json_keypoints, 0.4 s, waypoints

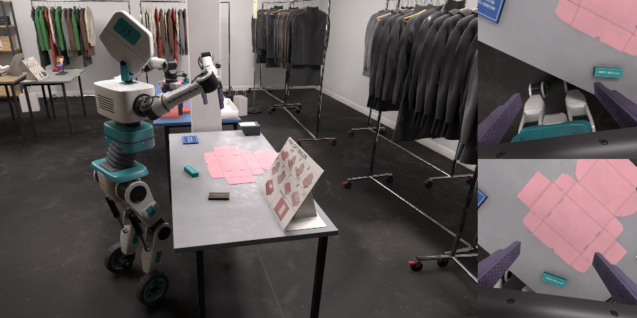R 447 -236 1139, 17 0 -99, 0 -100 0, 128. L 301 -52 1093, 0 0 -100, 0 -100 0, 128. Base. Camera -848 -1725 1628, 65 65 -38, 71 -71 1
{"right": {"points": [426.5, -236.7, 1257.1, 447.2, -162.3, 1139.2, 446.9, -310.3, 1138.5]}, "left": {"points": [300.9, -52.0, 1212.9, 300.7, -126.0, 1092.9, 300.6, 22.0, 1092.9]}, "base": [0.0, 0.0, 0.000]}

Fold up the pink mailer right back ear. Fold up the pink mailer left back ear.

{"right": {"points": [425.2, -236.2, 1257.4, 445.8, -161.9, 1139.4, 445.4, -309.9, 1138.9]}, "left": {"points": [299.4, -51.4, 1213.6, 299.3, -125.5, 1093.7, 299.3, 22.5, 1093.5]}, "base": [12.7, 0.2, -0.028]}
